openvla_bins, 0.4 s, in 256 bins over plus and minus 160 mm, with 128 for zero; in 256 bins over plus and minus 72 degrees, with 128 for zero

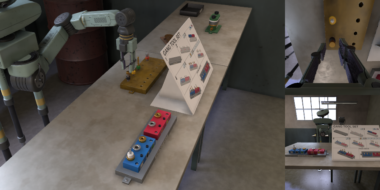R -71 -138 1379, 1 83 56, 91 22 -35, 32. Base. Camera 767, -1 -83 -56

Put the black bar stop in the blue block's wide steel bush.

127 153 146 128 128 128 69 128 128 128
